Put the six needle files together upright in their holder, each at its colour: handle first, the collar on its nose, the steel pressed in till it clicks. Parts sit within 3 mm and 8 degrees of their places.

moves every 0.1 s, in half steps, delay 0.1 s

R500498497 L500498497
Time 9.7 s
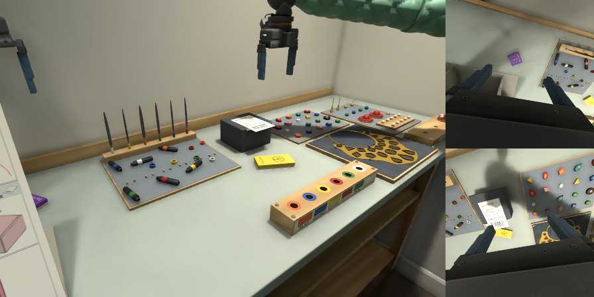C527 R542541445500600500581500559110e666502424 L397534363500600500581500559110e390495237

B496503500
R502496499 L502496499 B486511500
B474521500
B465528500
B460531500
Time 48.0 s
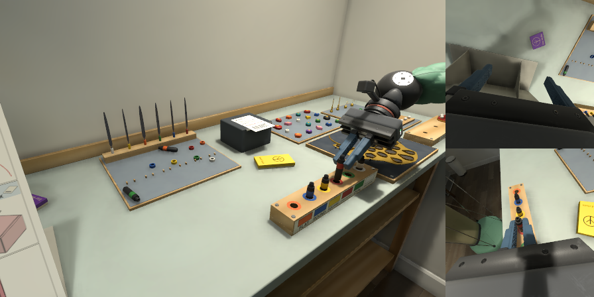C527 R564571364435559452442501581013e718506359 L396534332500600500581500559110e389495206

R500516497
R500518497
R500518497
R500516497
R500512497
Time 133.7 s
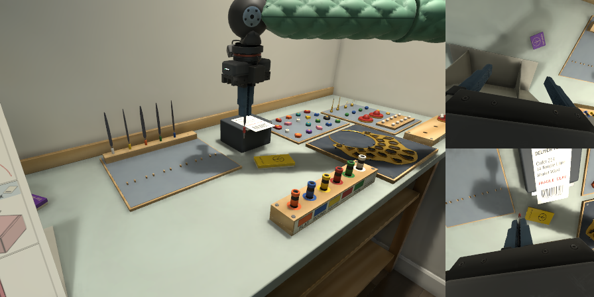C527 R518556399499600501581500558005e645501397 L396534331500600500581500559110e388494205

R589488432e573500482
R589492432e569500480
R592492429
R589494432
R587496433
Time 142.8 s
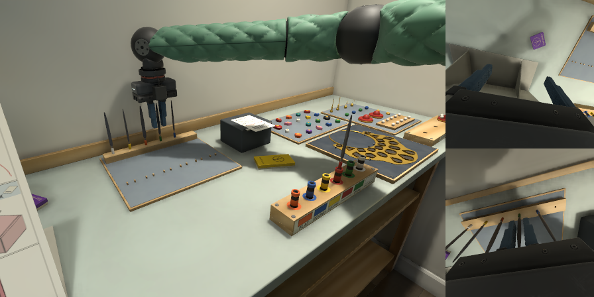C527 R455572423500600500581500558007e579509392 L395534331500600500581500559110e389494205

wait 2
R503494498
R503476498
R506458498
R523454488e507482503
R545462477
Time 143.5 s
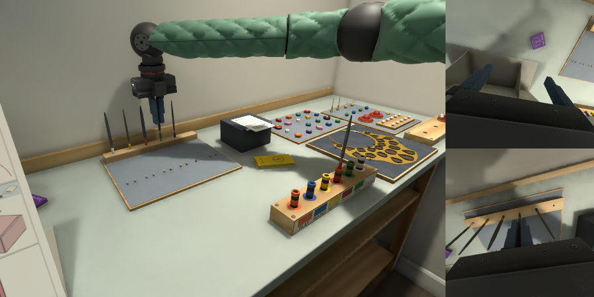C527 R456568423500600500581500558006e580507392 L395534331500600500581500559110e388494205

R570468467
R587476460
R595480457
R595484457e583502512
R595486457e576498510
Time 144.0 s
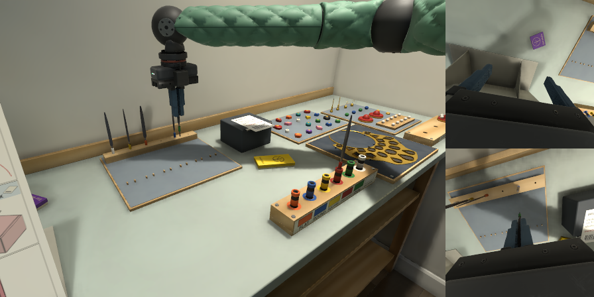C527 R474560414500600501581500558006e601504398 L396534331500600500581500559110e388494205

R595486457e581502506
R597486458e581504504
R599484459e582498501
R599488459
R596488459
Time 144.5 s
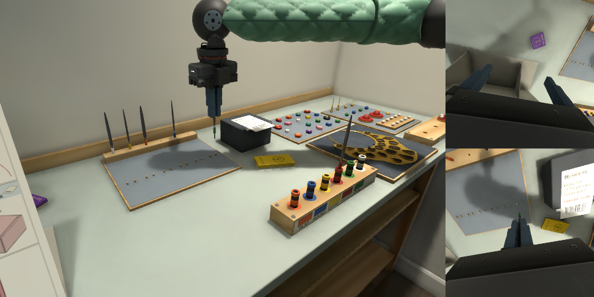C527 R499557403500600501581500558006e626502399 L396534331500600500581500559110e388494205

R597488458
R596488459
R599490459e583496485
R599492459
R597492458
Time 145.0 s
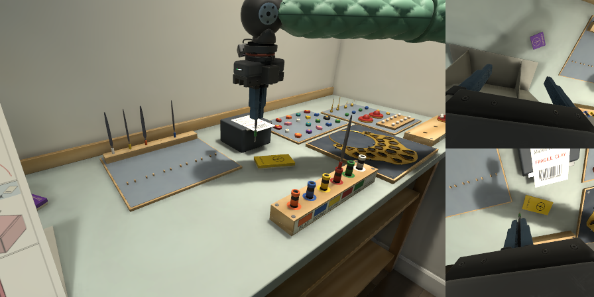C527 R525555392500600501581500558006e652501396 L396534331500600500581500559110e389495205

R596492459
R596494459
R596494459e587496467
R594494460e582496464
R593496461e580500460
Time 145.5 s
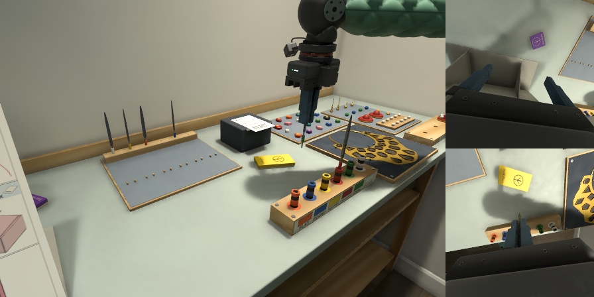C527 R551553381500600500581500558006e677500388 L396534331500600500581500559110e389495206

R587500463e577500460
R573504468e560498464
R551506476
R533506484
R516504491
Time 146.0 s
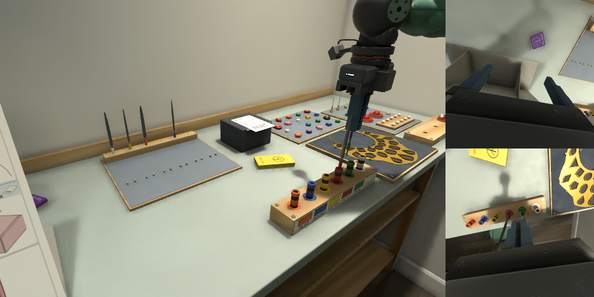C527 R571554372500600500581500558006e697499376 L396533331500600500581500559110e389494206

R505500497
hold
hold
hold
hold
R499496496
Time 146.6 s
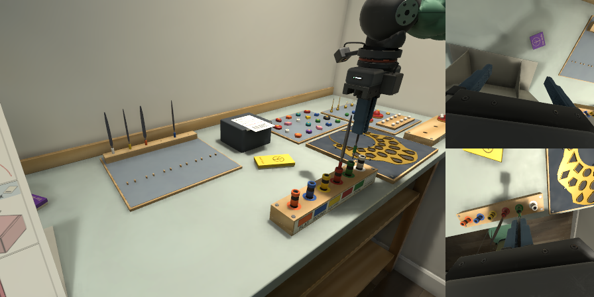C527 R573555371500600500581500558006e699499375 L396534332500600500581500559110e389494206

hold
hold
hold
R499502498
R499508498
R500510497
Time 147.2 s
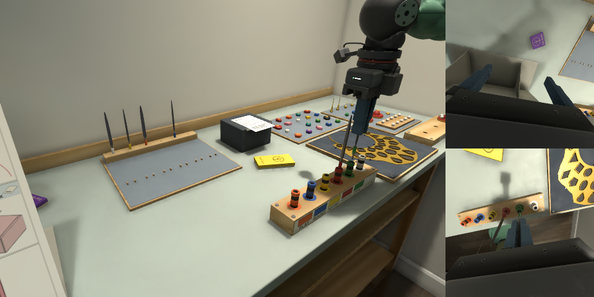C527 R573556371500600500581500558006e699500375 L396534332500600500581500559110e389494206

R500510497
R500512497
R500516497
R500518497
R500518497
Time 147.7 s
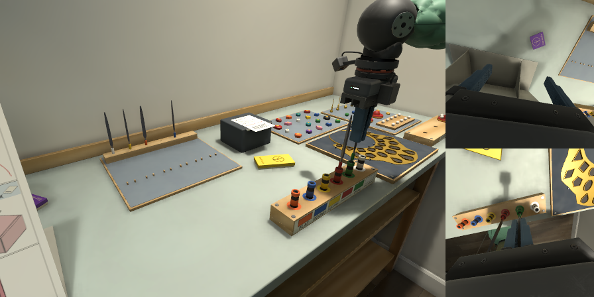C527 R573560371500600500581500558006e699501375 L396534332500600500581500559110e389494206

R500516497
R500520497
hold
R500512500
hold
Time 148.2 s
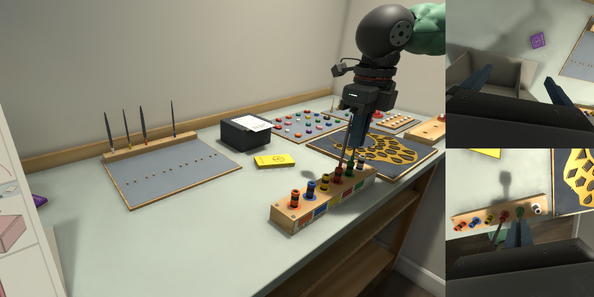C527 R573563371500600500581500558006e699502375 L396534331500600500581500559110e389495206

hold
R500506497
R500502497
R502496499
R502492499
R500490497
hold
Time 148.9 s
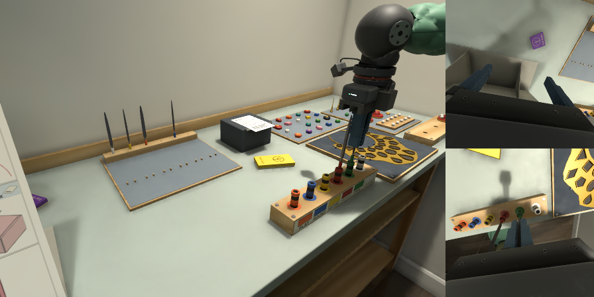C527 R573563371500600500581500558006e699502375 L396534332500600500581500559110e389495206

hold
hold
R500500497
R500504497500500500520
hold
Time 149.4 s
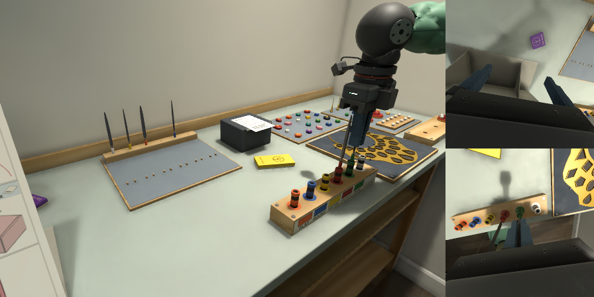C527 R573562371500600500581500558006e699502375 L396534332500600500581500559110e389494206

R502500499
hold
hold
hold
R497496500
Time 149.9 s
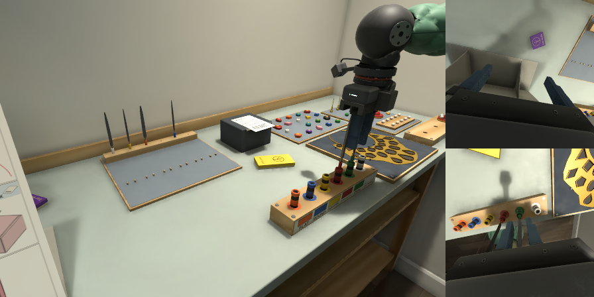C527 R573563371500600500581500558026e699502375 L396534332500600500581500559110e389494206

R482496513
R465496527
R442496539
R425498543e419502548
R412498546
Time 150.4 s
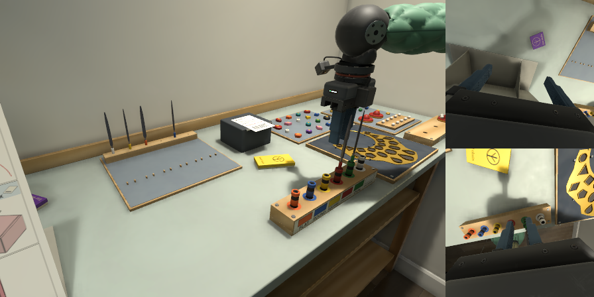C527 R563563378500600500581500558026e692503380 L396534332500600500581500559110e389495206

R410498542
R406502540
R407502539
R410502539e401510534
R409502541e399502530
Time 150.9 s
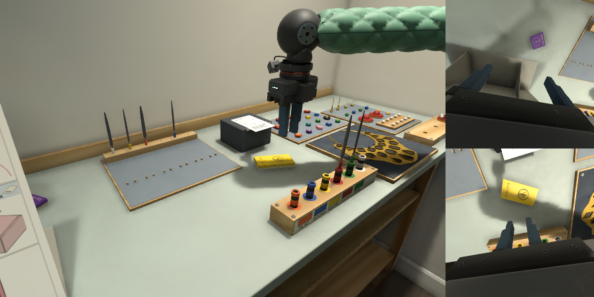C527 R539564390500600499581500558026e667504391 L396534332500600500581500558110e389495206

R406502540
R406504537
R405504539
R407504539
R410506539e397506510
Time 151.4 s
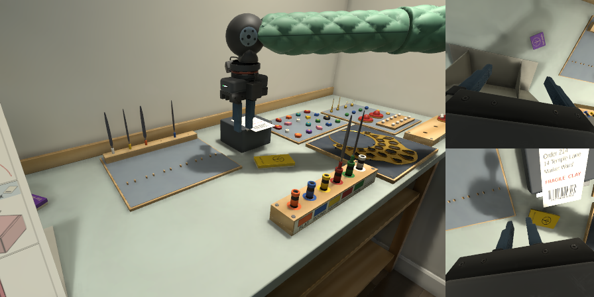C527 R513565401501600499581500558026e642506398 L396534331500600500581500559110e389494206

R409506541
R409504541
R407506542
R408506543
R415506543e394506489
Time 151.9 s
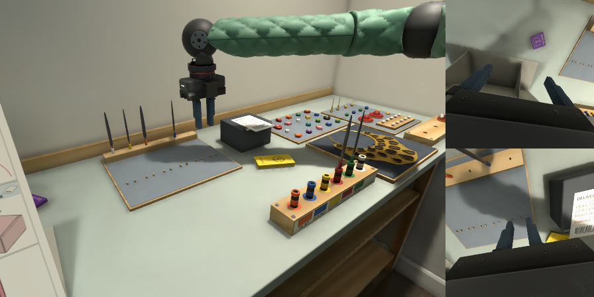C527 R487568413501600499581500558026e616507399 L395534331500600500581500559110e388494205

R424506542
R436504538
R454502533
R474500526
R490500514
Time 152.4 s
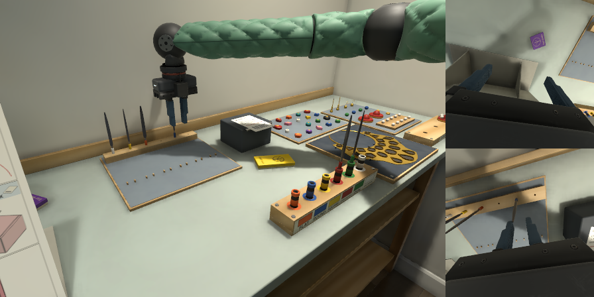C527 R469570423501600499581500558026e595508396 L395534331500600500581500559110e388494205

hold
hold
R502496499501500502500
R501498502
R497502512
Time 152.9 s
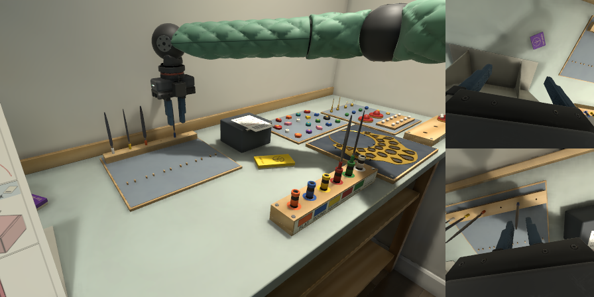C527 R468570424500600500581500558026e593508396 L396534331500600500581500559110e389494205

R489504523
R486504525
R488504518
R495502511
R499498506
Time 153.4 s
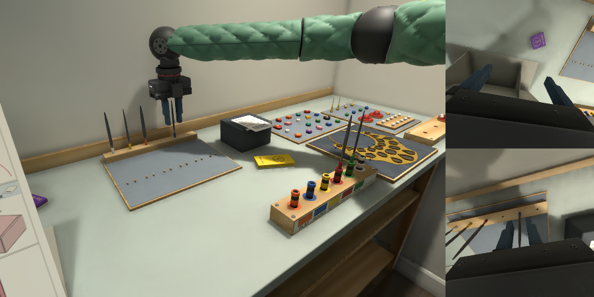C527 R465572429500600500581500558026e588509395 L395534331500600500581500559110e388494205

Re475502493
hold
hold
R502500499500500500474
hold
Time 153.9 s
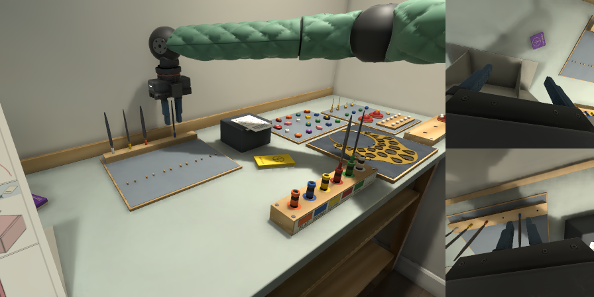C527 R465572430500600500581500558026e588508395 L396534331500600500581500559110e388494205

hold
hold
hold
hold
R503492500
R503474500
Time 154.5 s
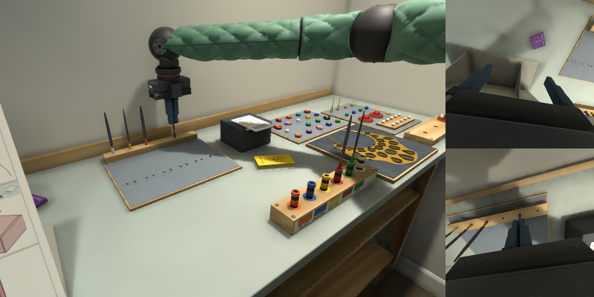C527 R464572430500600500581500558004e587508395 L396534331500600500581500559110e389494205

R507458495
R521454478
R537460459
R558466444e550494511
R572472432e563494512
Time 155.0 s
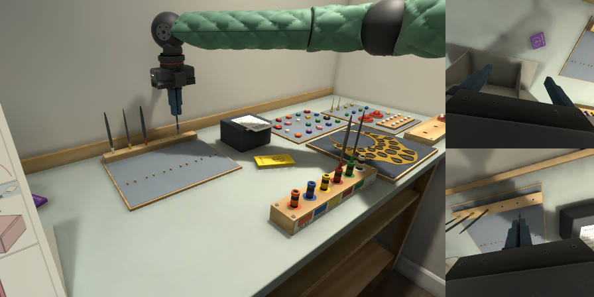C527 R470563424500600501581500558004e593505396 L396534331500600500581500559110e388494205

R578476427e564496511
R579480424e565500508
R579482424e565504505
R580480426e561502503
R583482424e567502501
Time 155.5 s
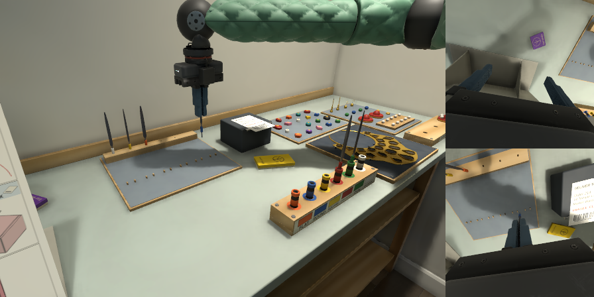C527 R490557404499600501581500558004e615502399 L395534331500600500581500559110e388494205

R583486424e566502500
R580486426e562502497
R581486425e561504496
R581488425e560504494
R583492424e559504493
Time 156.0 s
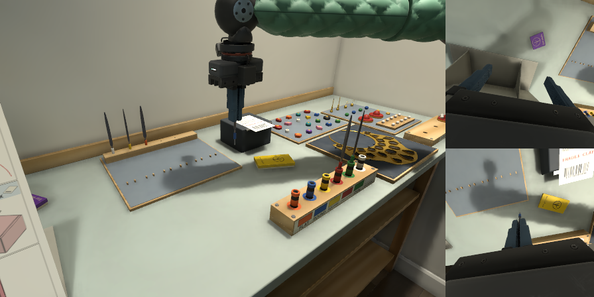C527 R511554384499600501581500558004e636501399 L396534331500600500581500559110e388494205

R580490426e553498492
R581494425 Le500506517
R579496424e551508488
R577496425e552512487
R572508429e543514489
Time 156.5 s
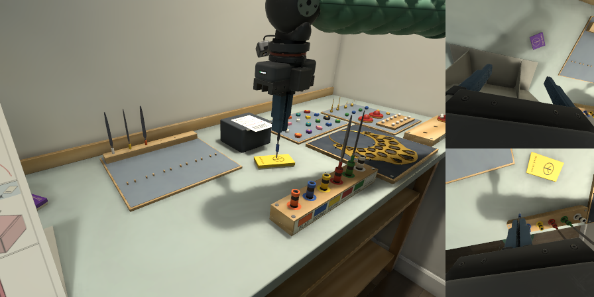C527 R532552364499600501581500558004e653499396 L396534331500600500581500559110e388494206

R560504440
R545512453
R528506467
R516506481
R505500494
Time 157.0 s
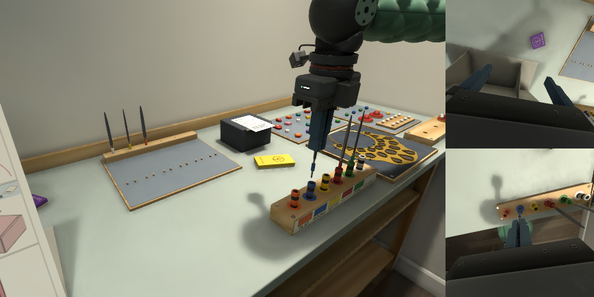C527 R545555351500600500581500558004e663502393 L396534331500600500581500559110e389495206

hold
hold
R500504497
R500508497
R502510499
R502510499
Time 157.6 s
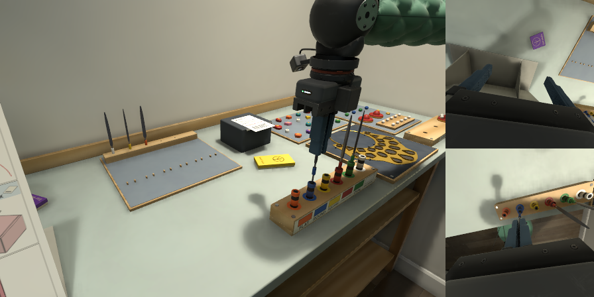C527 R545557351500600500581500558004e664503393 L396534331500600500581500559110e389495206

R502514499
R502516499
R502518499
R502518499
R502516499
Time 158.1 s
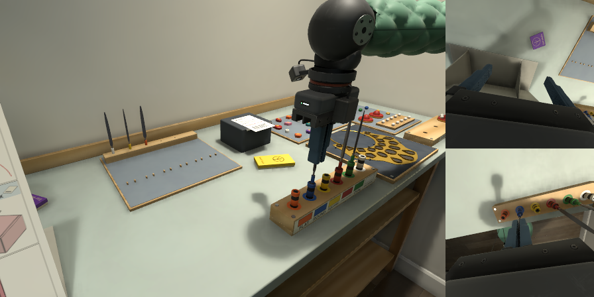C527 R545561351500600500581500558004e664505393 L396534331500600500581500559110e389495206

R502518499
R502518499
hold
hold
hold
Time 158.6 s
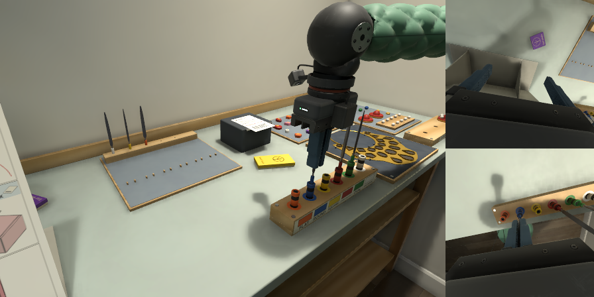C527 R545563351500600500581500558004e664506393 L396534331500600500581500559110e389495206

hold
R503502498
R503498498
R502492499
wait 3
R502500499
R502502499500500500522
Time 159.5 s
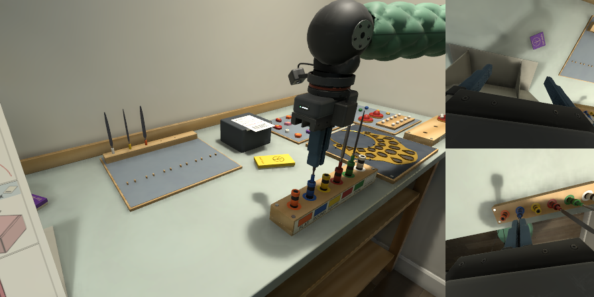C527 R545562351500600500581500558004e664506393 L396534331500600500581500559110e389495206

R502502499
hold
hold
hold
hold
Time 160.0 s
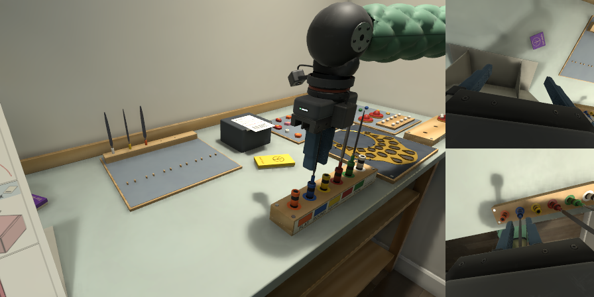C527 R545563351500600500581500558026e664506393 L396534331500600500581500559110e389495206

R498498501
R485496513e482498506
R468496528e467498509
R445496539e447498516
R427500545
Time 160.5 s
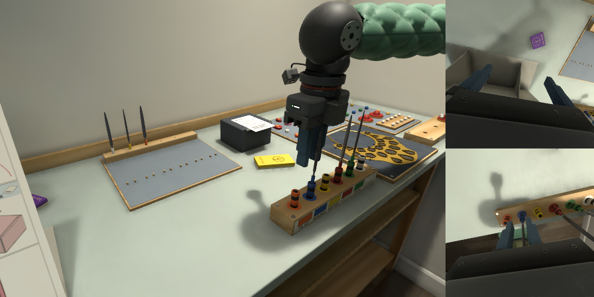C527 R541563354500600500581500558026e661505393 L396533331500600500581500559110e388494206

R412498546
R411500544
R410502542e412508514
R410502542e409506511
R407502542e408502509
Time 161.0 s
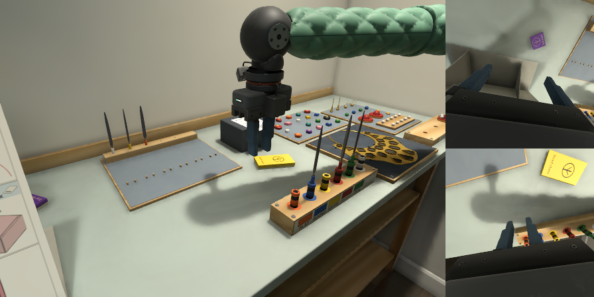C527 R518564366501600500581500558026e641506398 L396534332500600500581500559110e388495206

R409504541
R409502541
R409502541
R410504539
R409506541e405508491
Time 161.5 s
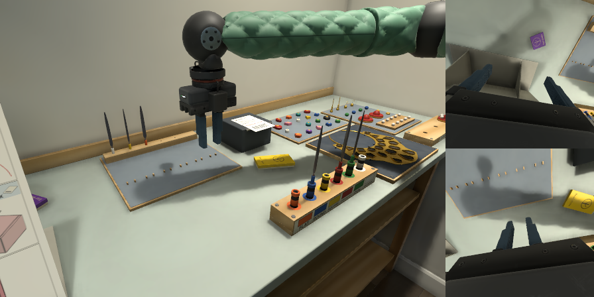C527 R492565378501600500581500558026e617507399 L395534331500600500581500559110e389495206

R410506539e406506489
R409504541e401506485
R410506539e403512481
R407504542e399510476
R411506544e401510472
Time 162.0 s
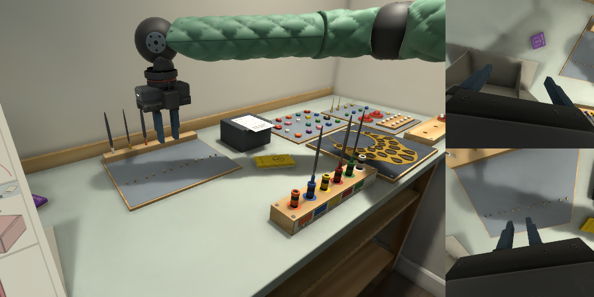C527 R467567389501600499581500558026e593507396 L395534331500600500581500559110e389495206

R414506544e396508468
R423506543
R438504537
R454502533
R471502525
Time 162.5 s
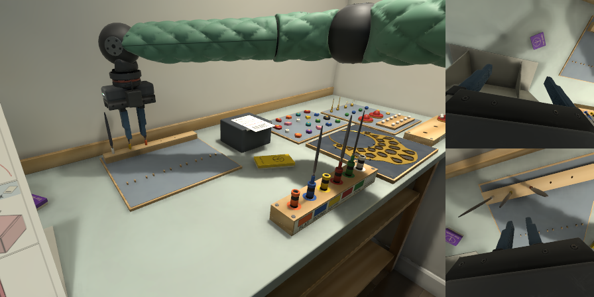C527 R445569400501600499581500558026e571508389 L395534331500600500581500559110e389495206

R490500514
hold
hold
hold
hold
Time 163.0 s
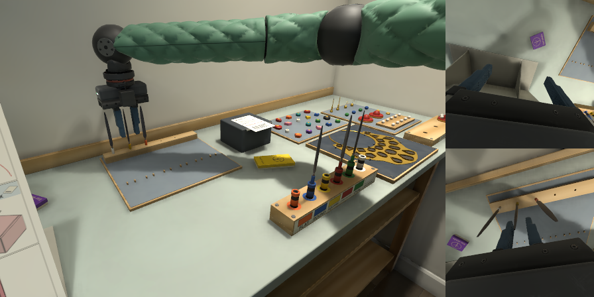C527 R440570404500600500581500558026e567508387 L396534331500600500581500559110e389495206

hold
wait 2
R506496501
hold
hold
R502498499
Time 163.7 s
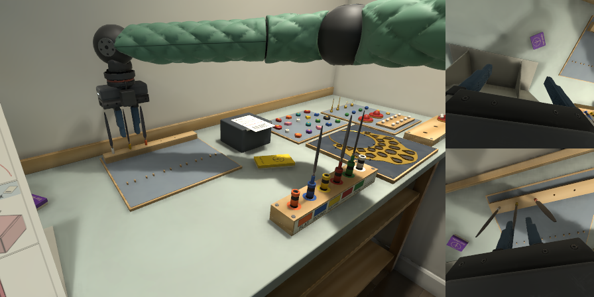C527 R441570404500600500581500558026e567508388 L396534331500600500581500559110e389495206

R496500505
R490502517
R485502523
R488504521
R490502514
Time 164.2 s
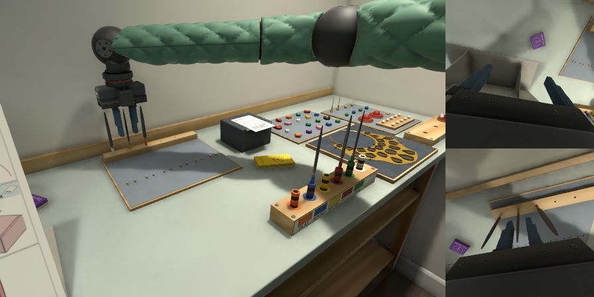C527 R438571408500600500581500558026e564509386 L395534331500600500581500559110e388495206

R496500508
R501498504
Re479502488
hold
R502496499500500500474
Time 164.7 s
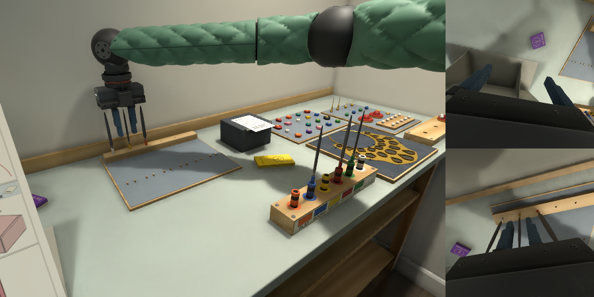C527 R437572410500600500581500558026e562509385 L396534331500600500581500559110e389495206

hold
R503496500
hold
R504496499
hold
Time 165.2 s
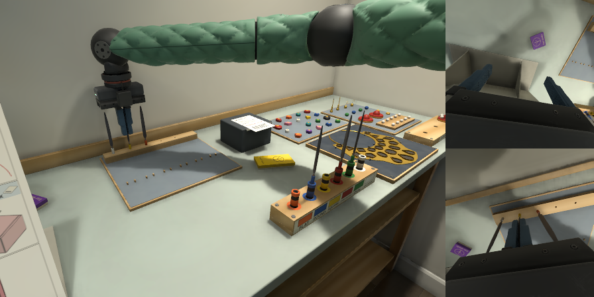C527 R436572410500600500581500558004e562508385 L395534331500600500581500559110e389495206

R503484498
R502464499
R513454493
R534460483
R559466473
